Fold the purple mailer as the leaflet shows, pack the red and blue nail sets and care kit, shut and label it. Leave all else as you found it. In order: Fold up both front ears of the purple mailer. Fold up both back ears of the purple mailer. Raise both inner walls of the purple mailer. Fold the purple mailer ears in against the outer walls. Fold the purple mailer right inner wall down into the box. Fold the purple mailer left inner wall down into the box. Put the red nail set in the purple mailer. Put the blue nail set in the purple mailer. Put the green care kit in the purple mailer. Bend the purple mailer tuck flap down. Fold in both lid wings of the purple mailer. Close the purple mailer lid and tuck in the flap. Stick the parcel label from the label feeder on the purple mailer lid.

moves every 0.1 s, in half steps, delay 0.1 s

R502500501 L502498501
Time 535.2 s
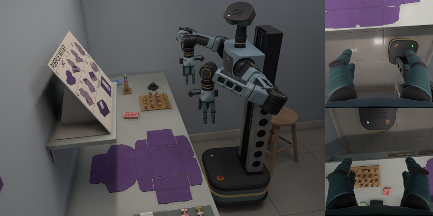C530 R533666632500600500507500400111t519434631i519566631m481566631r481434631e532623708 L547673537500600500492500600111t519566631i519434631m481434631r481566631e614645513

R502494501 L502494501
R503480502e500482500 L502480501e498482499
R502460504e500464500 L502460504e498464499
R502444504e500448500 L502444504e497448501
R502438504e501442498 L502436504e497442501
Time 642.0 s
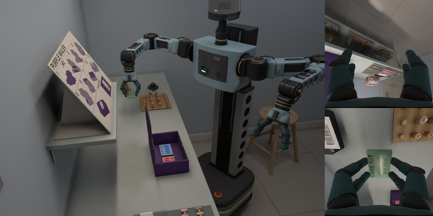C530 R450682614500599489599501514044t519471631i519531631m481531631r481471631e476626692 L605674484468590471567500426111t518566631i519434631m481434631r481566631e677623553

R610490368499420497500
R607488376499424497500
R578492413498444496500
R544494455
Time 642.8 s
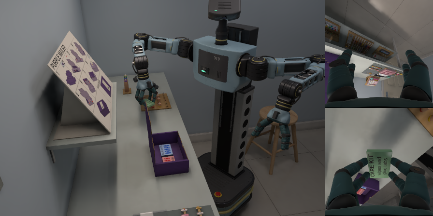C530 R473680586508599491575500567044t519471630i519531631m481531631r481471631e464620667 L605675484468590471567500426111t518566631i519434631m481434631r481566631e677623554

B500502498
B500508493
B500517486
B500527478
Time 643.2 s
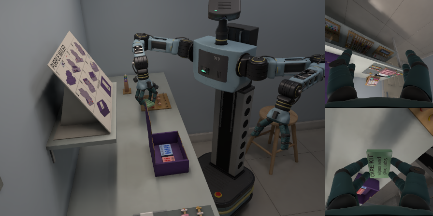C530 R473680586509599491575500566044t519471631i519531631m481531631r481471631e465620667 L604674483468590471566500425111t518566631i519434631m481434631r481566631e677623552

B500535471
B501543465
B501550460
B502555455
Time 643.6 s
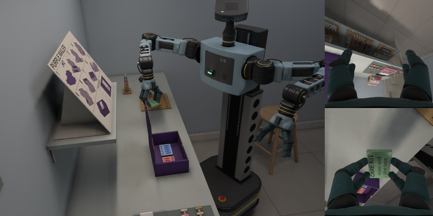C530 R480680584508599490580500560044t519471631i519531631m481531631r481471631e479620665 L603674471465590474560500420111t518566631i519434631m481434631r481566631e681623534

B502560450
B502563447
B502565446
B503566446
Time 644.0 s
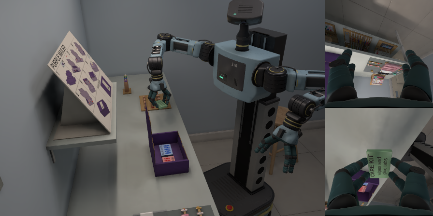C530 R492680579506599489588500548044t519471631i519531631m481531631r481471631e503620660 L597674449462590479548500412111t518566631i519434631m481434631r481566631e683623500

B503566446
B502564447
B502561450
B502556453
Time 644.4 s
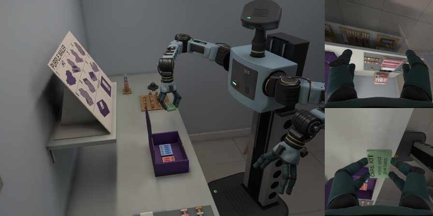C530 R505680572504599488594500533044t519471630i519531631m481531631r481471631e528620650 L587675427459590486533500406111t518566631i519434631m481434631r481566631e681623463

B501550458
B501544464
B501537470
B500528476
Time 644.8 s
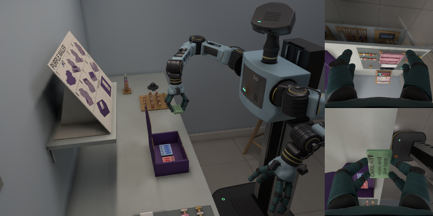C530 R513680565503599488598500520044t519471630i519531631m481531631r481471631e546620640 L577675410458590491521500402111t518566631i519434631m481434631r481566631e674623435

B500519483
B500511491
hold
hold
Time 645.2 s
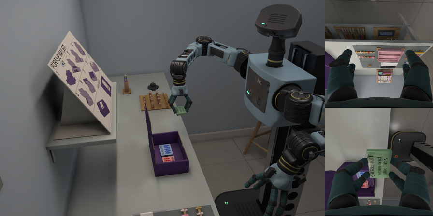C530 R517680562502599488599500515044t519471631i519531631m481531631r481471631e554620635 L572675404457590493515500401111t518566631i519434631m481434631r481566631e670623423

hold
hold
hold
R486506448
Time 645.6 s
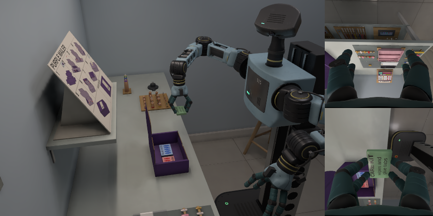C530 R517680562502599488599500515044t519471631i519531631m481531631r481471631e554620634 L572675404457590493515500401111t518566631i519434631m481434631r481566631e670623423

R470512399
R457516357
R453518345e413496362
R453520341e425500351
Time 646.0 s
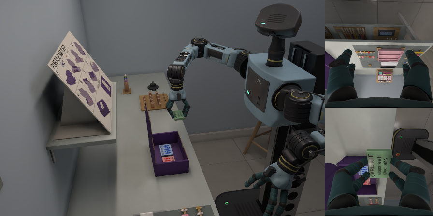C530 R512681549503599488599499515044t519471631i519531631m481531631r481471631e544619624 L572674404457590493515500401111t518566631i519434631m481434631r481566631e670623423

R456526345e440508346
R458536351498500503500e457520350
R461552365
R467568407
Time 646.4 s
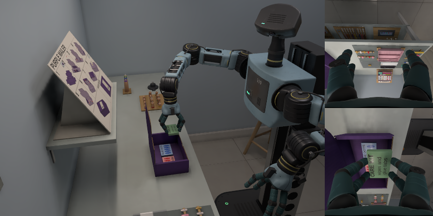C530 R504686523503599489599499515044t519471631i519531631m481531631r481471631e533620598 L572675404457590493515500401111t518566631i519434631m481434631r481566631e670623423

R477582451
R484586485
R491584499
R496568502
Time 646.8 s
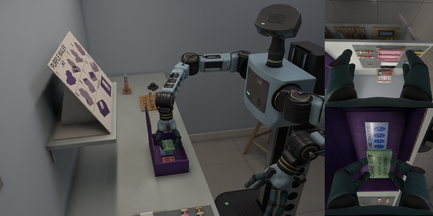C530 R499698510503599488599499515044t519471631i519531631m481531631r481471631e531628584 L572675404457590493515500401111t518566631i519434631m481434631r481566631e670623423

R499550502e500522488
hold
R501512503
hold
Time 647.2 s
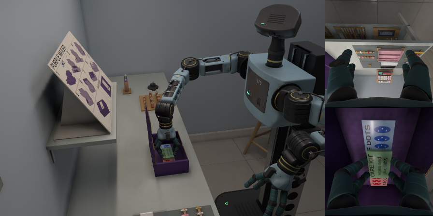C530 R499708510502599488599500515044t519471631i519531631m481531631r481471631e531633582 L572675404457590493515500401111t518566631i519434631m481434631r481566631e670623423

hold
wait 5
R501498503t500505499i500491499m500491499r500508499
R501496503t501500500i500499500m500501500r500501500
R502492504t500498500i500502500m500502500r500498500
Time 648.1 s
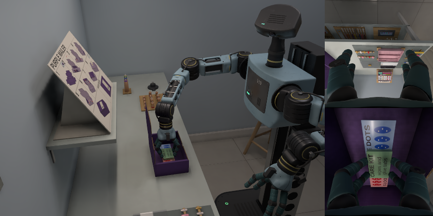C530 R498709510502599488599500515044t519471631i519532631m481531631r481470631e531633582 L572675404457590493515500401111t518566631i519434631m481434631r481566631e670623423

R502482504t500496500i500504500m500504500r500496500
R503462502t499490500i500509500m500509500r500490500
R506438502t500490500i500509500m500509500r500490500
R511416502t500493500i500505500m500506500r500493500
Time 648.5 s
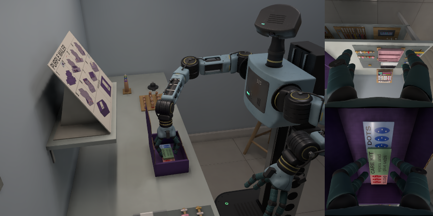C530 R499705511502599488599500515057t519464631i519537631m481537631r481465631e531631583 L572675404457590493515500401111t518566631i519434631m481434631r481566631e670623423

R514404504m500502500e500450514
R511426505
hold
R503486502
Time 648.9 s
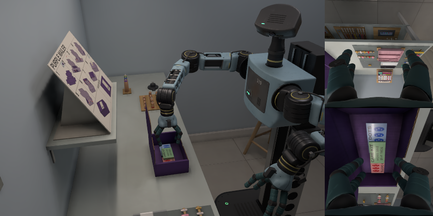C530 R500691511501599488599501515065t519459631i519541631m481541631r481460631e531624586 L572675404457590493515500401111t518566631i519434631m481434631r481566631e670623423

R502496501
hold
hold
hold
R508494510502538489500t500506500i500494500m500494500r500506500 L458482528515482488500t500494500i500506500m500506500r500494500
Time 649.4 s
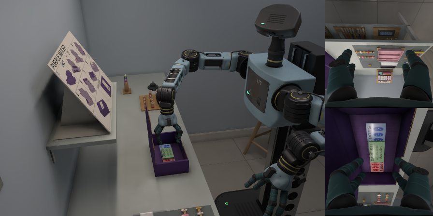C530 R500690511502599488599500515065t519459631i519541631m481541631r481460631e531623586 L572675404457590493515500401111t518566631i519434631m481434631r481566631e670623423

R514488519504576479500t500512500i500488500m500488500r500512500 L415464554531462477500t500488500i500512500m500512500r500488500
R516486527505604470500t500512500i500488500m500488500r500512500e501492517 L380452575541448470500t500488500m500512500r500488500
R516486530505612467500t500512500i500488500m500488500r500512500e503488528 L371450585545444467500t500488500i500511500m500511500r500489500
R518486531505614467500t500511500i500488500m500488500r500511500e504488534 L372448591545444467500t500488500i500511500m500511500r500489500
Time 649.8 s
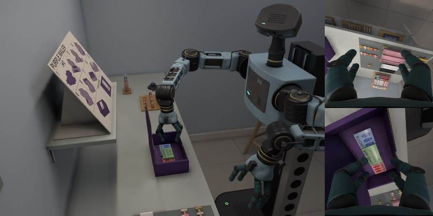C530 R502689514508599488596489473044t519470631i519531631m481531631r481470631e531623588 L558669412470595501537513408093t518554631i519445631m481445631r481555631e655621410

R521484530505614467500t500503500i500495499m500495499r500505499e505496539 L377448594545444467500t500488500i500511500m500511500r500489500
R521486533505614467500t500503500i500496500m500496500r500504500e506496542 L380448596544444469500t500488500i500511500m500511500r500489500
R519488534506616466500t500502500i500496499m500496499r500504499e508496546 L381450599544444469500t500488500i500511500m500511500r500489500
R520492535506616466500t500507498i500489497m500490497r500510497e511494550 L381450599544444469500t500488500i500511500m500511500r500489500
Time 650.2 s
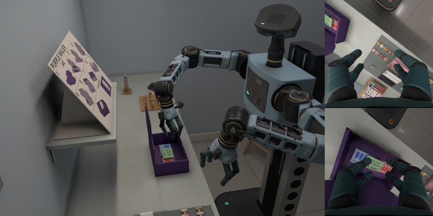C530 R505686518516597482562476425030t519477631i519524631m481523631r481477631e532621594 L539662426484597517564524427070t518542631i519455632m481456631r481545631e621626399

R521494537506616466500t500501500i500498500m500498500r500502500e515492558 L382450600544446469500t500488500i500511500m500511500r500489500
R523494541505614467500t500504499i500493498m500493498r500507498e520494565 L382452600543446471500t500488500i500511500m500512500r500488500
R524492544505614467500t500500501i500500501m500500501r500500501e525488569 L384452601543446471500t500489500i500512500m500512500r500488500
R524494544505616467500t500504499i500494499m500494499r500506499e527488565 L385452599543446471500t500495500i500512500m500512500r500488500
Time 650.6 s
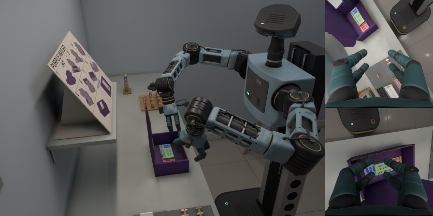C530 R508685523519594473495473404021t519481630i519518630m481518630r481482630e535620604 L519654442494592539588523458043t518527631i519467632m481468631r481533632e593627403

R523494541504616464500t500498501i500504502m500504502r500496502e529488562 L385452597542446472500t500497499i500505499m500505499r500495499
R521494537503616466500e531486558 L382452593541448474500t500489496i500516495m500516495r500484495
R519496534505614467500e529484547 L383454591537452476500t500496499i500506498m500506498r500494498
R515500524505610467500e525484538 L405470591532458480500t500492498i500514496m500514496r500486496
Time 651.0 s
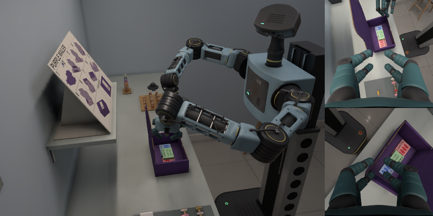C530 R512684531514591462425484436021t519481631i519518631m481518631r481482631e540617616 L497644461495579561599510496019t518516629i519481630m481482630r481519630e573626415

R511508512505600470500i500501500e516488523 L434492591524466485500t500505502i500497502m500496502r500504502
R509532494503568481500e498502496 L462520580514478493500
R509556475502536489500e484510477 L480542568508488498500
R509568468 L490552556i500496501
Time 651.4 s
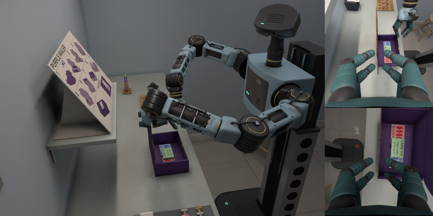C530 R514687532507591459402499482023t519480631i519520631m481520631r481480631e543615621 L485643477491572569599499514019t518519631i519483630m481482630r481518630e563626425

R506568468 L493552548
R506560473 L495546544
R505552477 L497540541
R508536484 L499528528
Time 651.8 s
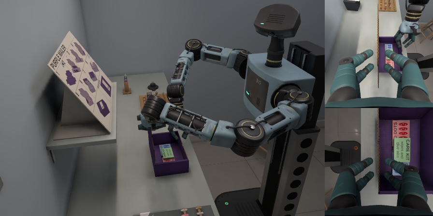C530 R515699527507591459401501485023t519480631i519520631m481520631r481480631e539619615 L483652485490571570599500515023t518520631i519480631m481480631r481520631e562630427

L500514514
hold
hold
R502498501
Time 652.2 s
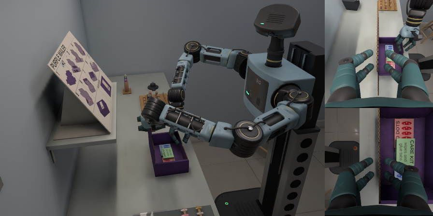C530 R515702525507591459401500485023t519480631i519520631m481520631r481480631e538621613 L483655488489571570599500515023t518520631i519480631m481480631r481520631e561632428

hold
hold
hold
R501498498
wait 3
R502498501t500505500i500495500m500495500r500505500 Lt500495500i500505500m500504500r500495500
hold
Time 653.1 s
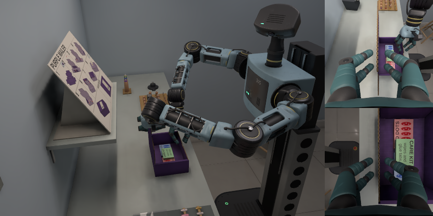C530 R515702525507591459401500485023t519480631i519520631m481520631r481480631e538621612 L483655488489571570599500515023t518520631i519480631m481480631r481520631e561632428

Rt500505500i500495500m500495500r500506500 Lm500504500
Rt500505500i500495500m500495500r500506500 Lt500495500i500505500m500504500r500495500
Rt500505500i500495500m500495500r500505500 Lt500495500i500505500m500504500r500495500
Rt500505500i500495500m500495500r500506500 Li500505500m500504500r500495500
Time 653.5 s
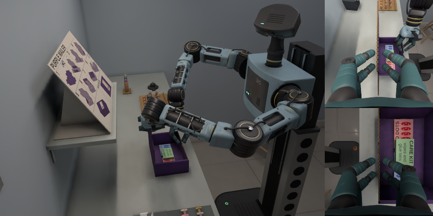C530 R515702525507591459401500485012t519486631i519515631m481515631r481486631e538621613 L483655488489571570599500515013t518514631i519485631m481484631r481515631e561632428

Rt500505500i500495500m500495500r500506500 Lt500495500i500505500m500504500r500495500
Rt500505500i500495500m500495500r500506500 Lt500495500i500505500m500504500r500495500
Rt500505500i500495500m500495500r500505500 Lt500495500i500505500m500504500r500495500
Rt500501499i500498499m500498499r500502499 Lt500496500i500503500m500504500r500495500
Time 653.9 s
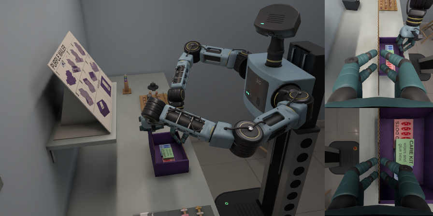C530 R515702525507591459401500485001t519492631i519509631m481509631r481492632e538621613 L483655488489571570599500515002t518508631i519490631m481489631r481509631e561632428

Rt500508496i500486493m500486493r500515493 Lt500501500i500500499m500504500r500498500
Rt500517490i500474483m500474483r500527482 Lt500496498i500508497m500505498r500494497
Rt500522486i500467476m500467476r500534475 Lt500487493i500521489m500518490r500481489
Rt500521487i500468477 Lt500479488i500532480m500529481r500470480
Lt500477486i500534476m500532478r500467476
Rt500520488
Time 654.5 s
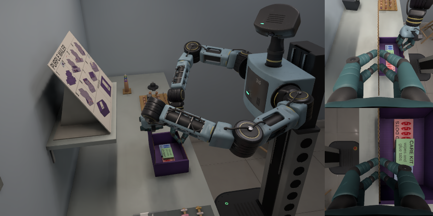C530 R515702525507591459401500485000t519494630i519507630m481507630r481494631e538621613 L483655488489571570599500516000t518505630i519493631m481493630r481506630e561632428

Lr500468477
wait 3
L503498499499500502500
L504498501498500506500
L509498501497500515500
L515500503494500534500e535510458
L522502503492500552500e554516440
